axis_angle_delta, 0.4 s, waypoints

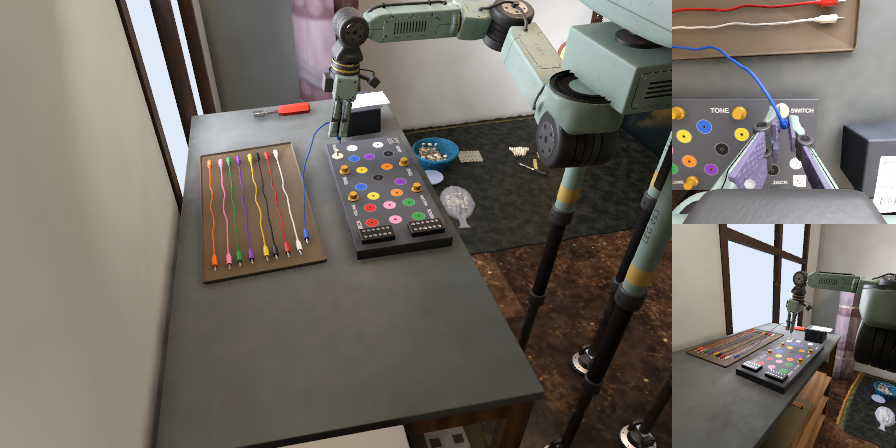R 622 -355 103, 16 -1 -99, 0 -100 1, 10. Base. Camera 784 778 728, -10 -77 -63, -98 17 -5

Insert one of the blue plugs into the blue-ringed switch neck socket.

position: -3.0 2.6 -2.1; rotation: 0.71 -0.71 0.00 1.1; gripper: 0.5
base: 0.0 0.0 0.0
